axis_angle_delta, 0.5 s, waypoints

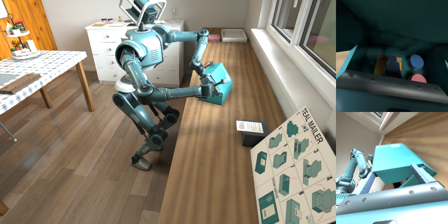R 527 -110 144, 2 97 -26, 69 -20 -69, 100. L 526 38 50, 79 -12 -60, -15 -99 0, 0. Base. Camera 705 -1235 694, -32 76 -56, 93 37 -4

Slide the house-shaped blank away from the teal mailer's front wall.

right position: 0.0 0.0 0.0
left position: 1.7 -0.3 -1.3; rotation: 0.13 0.98 -0.17 2.6; gripper: 0.0
base: 0.0 -0.1 0.1
